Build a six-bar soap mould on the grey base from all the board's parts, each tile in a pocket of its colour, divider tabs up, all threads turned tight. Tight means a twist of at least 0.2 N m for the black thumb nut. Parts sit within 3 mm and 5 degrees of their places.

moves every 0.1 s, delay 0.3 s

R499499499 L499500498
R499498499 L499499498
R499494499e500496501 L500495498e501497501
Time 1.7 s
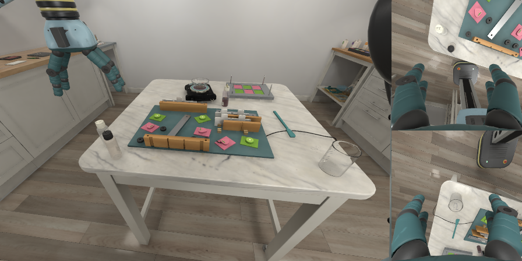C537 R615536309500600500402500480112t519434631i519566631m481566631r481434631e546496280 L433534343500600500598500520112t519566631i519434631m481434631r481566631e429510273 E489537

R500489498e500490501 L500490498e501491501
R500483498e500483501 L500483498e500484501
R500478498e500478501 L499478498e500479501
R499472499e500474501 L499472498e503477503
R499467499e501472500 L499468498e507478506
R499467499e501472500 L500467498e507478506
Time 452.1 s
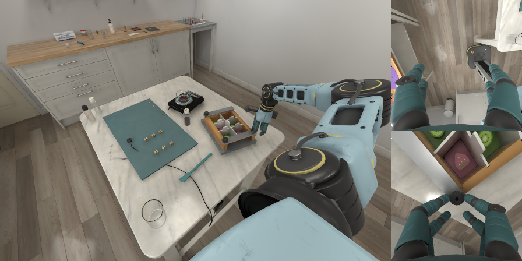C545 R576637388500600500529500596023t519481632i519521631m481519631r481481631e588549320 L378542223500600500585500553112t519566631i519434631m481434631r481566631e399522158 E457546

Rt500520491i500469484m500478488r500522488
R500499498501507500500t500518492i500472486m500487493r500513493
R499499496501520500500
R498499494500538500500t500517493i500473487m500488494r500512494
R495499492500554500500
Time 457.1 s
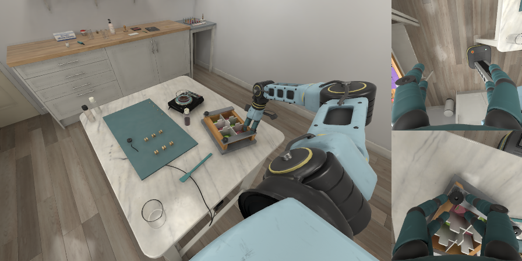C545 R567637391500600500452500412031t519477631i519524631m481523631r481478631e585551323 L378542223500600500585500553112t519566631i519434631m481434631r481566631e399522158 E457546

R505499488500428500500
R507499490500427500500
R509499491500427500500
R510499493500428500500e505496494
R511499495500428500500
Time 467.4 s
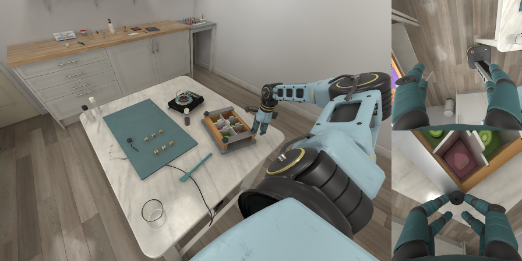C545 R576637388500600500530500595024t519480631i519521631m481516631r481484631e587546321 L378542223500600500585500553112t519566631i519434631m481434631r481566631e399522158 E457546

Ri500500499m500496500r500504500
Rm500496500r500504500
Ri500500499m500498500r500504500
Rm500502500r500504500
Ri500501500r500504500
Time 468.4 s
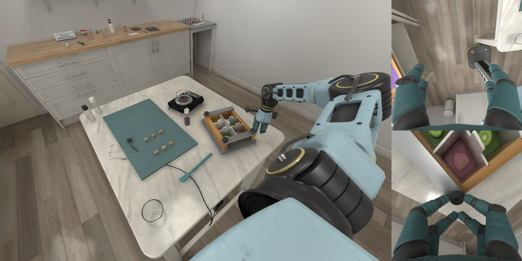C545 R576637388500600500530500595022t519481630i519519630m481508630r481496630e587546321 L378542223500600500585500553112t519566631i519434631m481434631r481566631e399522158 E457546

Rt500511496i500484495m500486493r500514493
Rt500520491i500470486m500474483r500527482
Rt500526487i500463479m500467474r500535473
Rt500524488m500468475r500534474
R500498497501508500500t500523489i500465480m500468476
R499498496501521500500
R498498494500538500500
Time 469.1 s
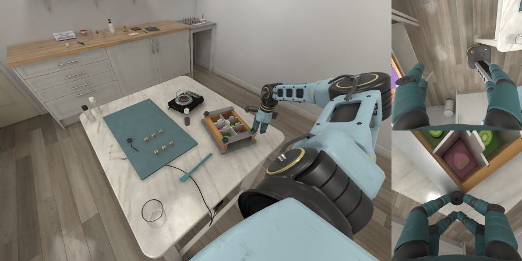C545 R576637388500600500530500595019t519483630i519518630m481505630r481496630e587546321 L378542223500600500585500553112t519566631i519434631m481434631r481566631e399522158 E457546

R495499492500554500500e502496497
R493499492500565501500e503497496
R491499492500571501500
R490499494500573501500
R489499496500574500500
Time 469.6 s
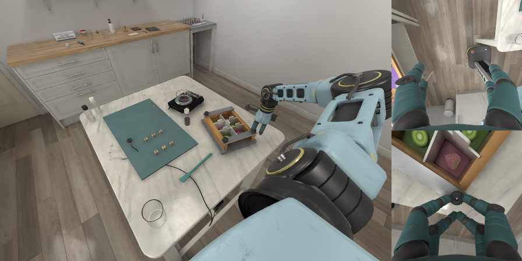C545 R575637386500600500562500579019t519483630i519518630m481505630r481496630e587545320 L378542223500600500585500553112t519566631i519434631m481434631r481566631e399522158 E457546

R489498499500574500500
R489498501500574500500
R490499504500574500500
R491499506500575500500
R492499507501575500500
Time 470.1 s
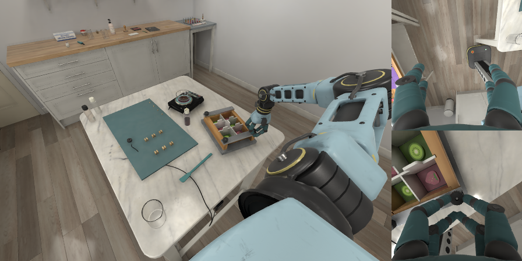C545 R571637384500600500599500488019t519483630i519518630m481505630r481496630e588544320 L378542223500600500585500553112t519566631i519434631m481434631r481566631e399522158 E457546

R495499509501574500500
R497499509501574500500
R499498510500574501500
R502498510500574500500
R504498509500574500500
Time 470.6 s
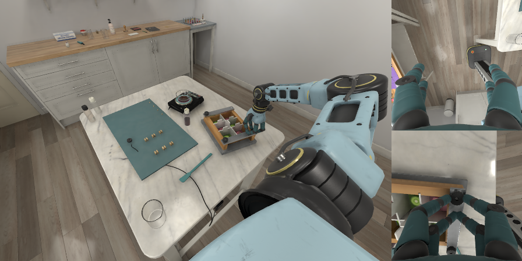C545 R567638387500600500538500407019t519483630i519518630m481505630r481496630e586547322 L378542223500600500585500553112t519566631i519434631m481434631r481566631e399522158 E457546

R506499508501574500500
R508498507501574500500
R507498504501561500500
R505498502500539500500
hold
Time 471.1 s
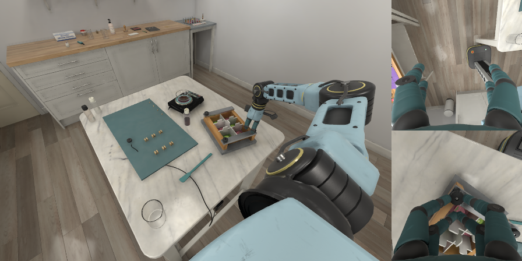C545 R568638392500600500438500422019t519483630i519518630m481505630r481496630e584552323 L378542223500600500585500553112t519566631i519434631m481434631r481566631e399522158 E457546

hold
hold
hold
R501498499500510500500
R503498500500520500500
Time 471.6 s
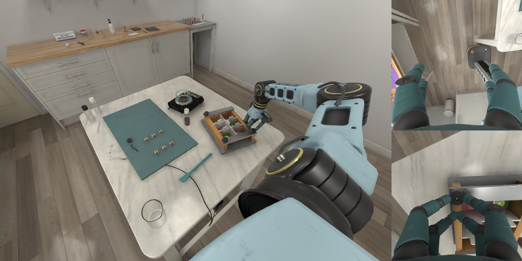C545 R570638393500600500406500466019t518483630i519518630m481505630r481496630e584553324 L378542223500600500585500553112t519566631i519434631m481434631r481566631e399522158 E457546

R504498500500528500500
R504498499500531500500
R505498499500532500500
R505498499500532500500
R505498498500532500500
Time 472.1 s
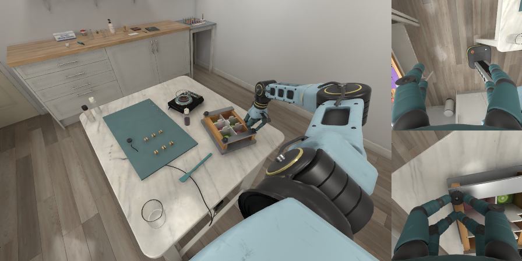C545 R571638394499600500402499482019t518483630i519518630m481505630r481496630e584553324 L378542223500600500585500553112t519566631i519434631m481434631r481566631e399522158 E457546

R505498498500532499500
R505498497500533499500i500465479
R504498497500531500500
R503498497500522500500
hold
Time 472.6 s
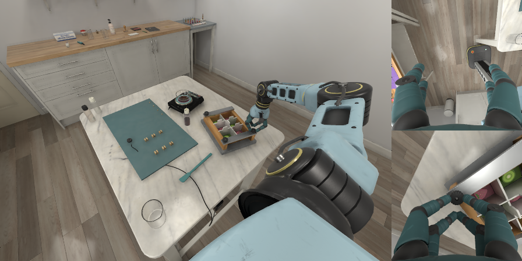C545 R573638394500600500404500527019t518483630i519518630m481505630r481496630e584552324 L378542223500600500585500553112t519566631i519434631m481434631r481566631e399522158 E457546

R500498499500505500500
R500498499
hold
hold
Rt501512496i500480492m500483490r500519490
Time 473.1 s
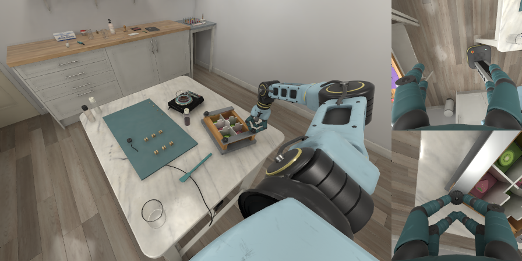C545 R574638393500600500415500553019t518483630i519518630m481505630r481496630e584552323 L378542223500600500585500553112t519566631i519434631m481434631r481566631e399522158 E457546

Rt500499500i500499500m500501500r500501500
Rt500498500i500502500m500502500r500498500
Rt500496500i500504500m500503500r500496500
Rt500491500i500509500m500514500r500485500
Rt501490500i500510500m500516500r500482500
Rt501495500i500504500
Rt501502500i500499500
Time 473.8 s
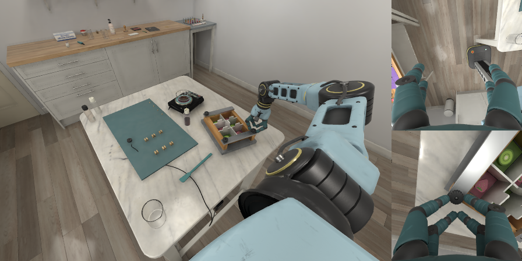C545 R574637393500600500415500553025t518480630i519520631m481508631r481493631e584552323 L378542223500600500585500553112t519566631i519434631m481434631r481566631e399522158 E457546

hold
Rm500502500
hold
hold
R500489498
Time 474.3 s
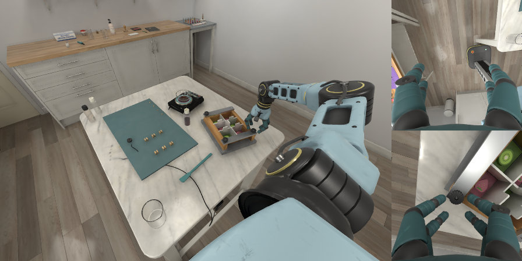C545 R574637393500600500416500553036t519474631i519526631m481524631r481476631e584552323 L378542223500600500585500553112t519566631i519434631m481434631r481566631e399522158 E457546

R498478498500498500500
R489464496500489500500
R478456494500479500500e507481491
R467459491500467500500
R458468489500459500500
R453479488500454500500
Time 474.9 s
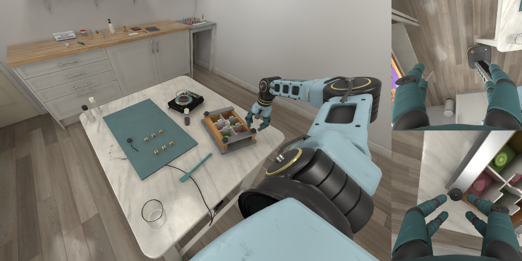C545 R573632393500600500414500551034t519475631i519525631m481525631r481475631e585548322 L378542223500600500585500553112t519566631i519434631m481434631r481566631e399522158 E457546

R451487488500453500500
R451493488500452500500
R452496488500452500500
R451498488499452501500
R451498488499452501500
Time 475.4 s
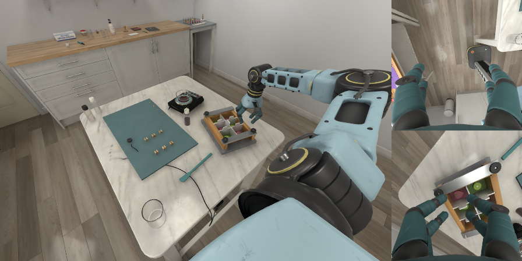C545 R557619389500600501400500497034t519475631i519525631m481525631r481475631e586545321 L378542223500600500585500553112t519566631i519434631m481434631r481566631e399522158 E457546

R451498488500452501500
R452498488500453500500
R454497489500455500500
R458497490500459500500
R467495492500468500500
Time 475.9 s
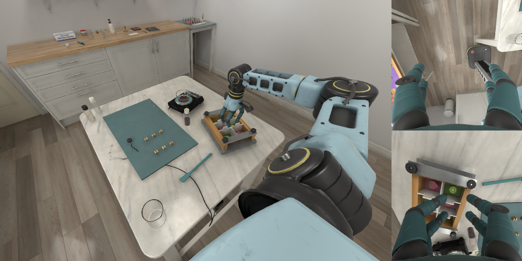C545 R536618385500600500425500434034t519475631i519525631m481525631r481475631e583552325 L378542223500600500585500553112t519566631i519434631m481434631r481566631e399522158 E457546

R477495493500477501500
R487495496500487501500
hold
hold
hold
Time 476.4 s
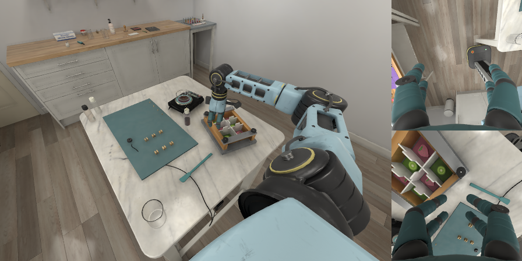C545 R520617381500600500470500405034t519475631i519525631m481525631r481475631e576561329 L378542223500600500585500553112t519566631i519434631m481434631r481566631e399522158 E457546

R501500499
hold
B500503498
B501510494
B502521487
B502532480
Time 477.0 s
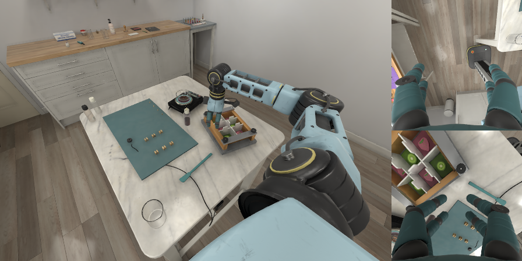C545 R519616381500600500475500403034t519475631i519525631m481525631r481475631e576562329 L378542223500600500585500553112t519566631i519434631m481434631r481566631e399522158 E457546

R496497496501500499500 B503542474
B504550470
R499498497 B505556466
B505559463
B506561462
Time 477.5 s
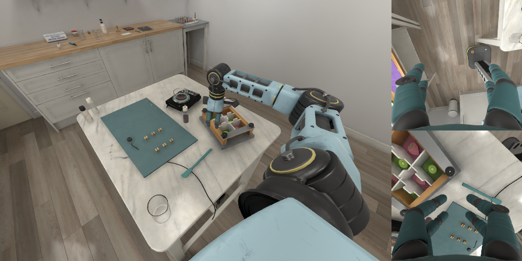C545 R518617380500600500475500403034t519475631i519525631m481525631r481475631e574562328 L377542222500600500585500553112t519566631i519434631m481434631r481566631e398523157 E457546

B506562462
B506560463
B505556465
B504550469
B503543473
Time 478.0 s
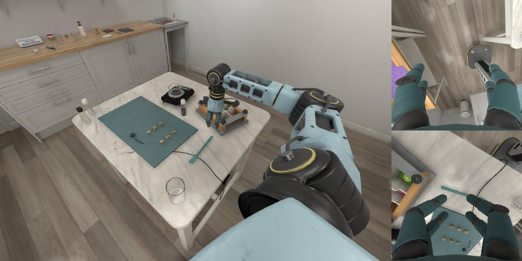C545 R519616381500600500475500403034t519475631i519525631m481525631r481475631e575562329 L378542223500600500585500553112t519566631i519434631m481434631r481566631e399522158 E457546

B503534479
B502523486
B501512493
B502505497
B509505498
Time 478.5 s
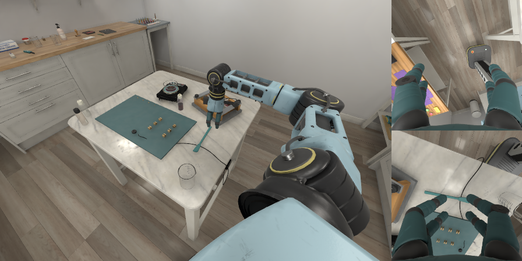C545 R519616381500600501475501403034t519475631i519525631m481525631r481475631e577562330 L378542223500600500585500553112t519566631i519434631m481434631r481566631e400522159 E457546

B519510496
B529516493
B538521491
B545525490
B550528489
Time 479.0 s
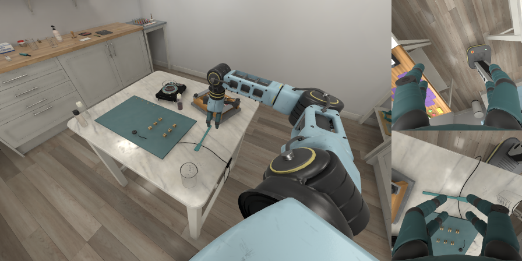C545 R518616381499600500475500403034t519475631i519525631m481525631r481475631e573562330 L377541223499600500585501553112t519566631i519434631m481434631r481566631e396522159 E457546

B553530488
B554531487
B554530487
B552529488
B547527489
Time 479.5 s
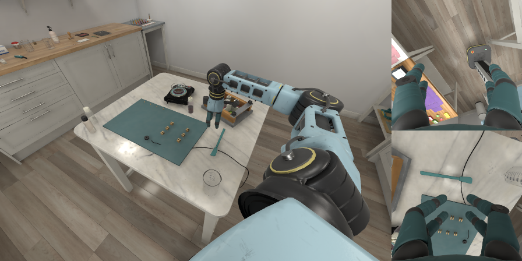C545 R519616381500600500475500403034t519475631i519525631m481525631r481475631e576562330 L378542223500600500585500553112t519566631i519434631m481434631r481566631e399522158 E457546

B541523491
B534518492
B525514494
B515509496
hold
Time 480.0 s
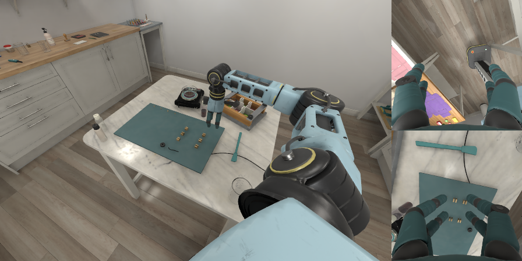C545 R519616381501600500475500403034t519475631i519525631m481525631r481475631e577561329 L378542222500600500585500553112t519566631i519434631m481434631r481566631e401522157 E457546

hold
hold
hold
hold
hold
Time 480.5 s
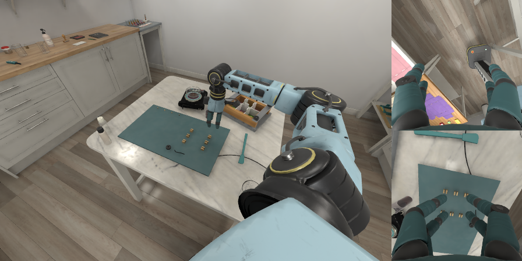C545 R519616380500600500475500403034t519475631i519525631m481525631r481475631e577561329 L378542222500600500585500553112t519566631i519434631m481434631r481566631e400523157 E457546

hold
hold
hold
hold
hold
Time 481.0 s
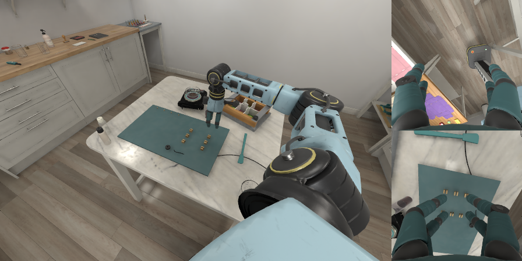C545 R519616381500600500475500403034t519475631i519525631m481525631r481475631e576562329 L378542223500600500585500553112t519566631i519434631m481434631r481566631e400522158 E457546

hold
R497492499500498500500t500499500i500501500m500501500r500499500
R492484497500494500500
R479483495500483500500
R464487492500471500500
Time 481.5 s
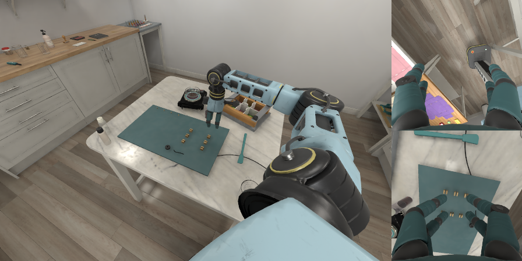C545 R519616381500600500475500403034t519475631i519525631m481525631r481475631e576562329 L378542223500600500585500553112t519566631i519434631m481434631r481566631e399522158 E457546

R452493491500463500500
R447496490500460500500
R445497489500458500500
R445498489500458500500
R446499489500458501500
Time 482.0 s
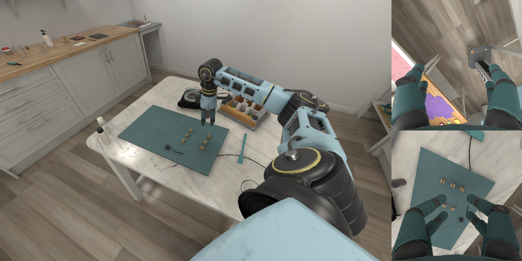C545 R509611379500600500502500400036t519474631i519526631m481526631r481474631e568566333 L378542223500600500585500553112t519566631i519434631m481434631r481566631e399522158 E457546

R446502489500458501500
R446507489501458501500
R446515489501458500500
R449526490501460500500
R454538491500464501500
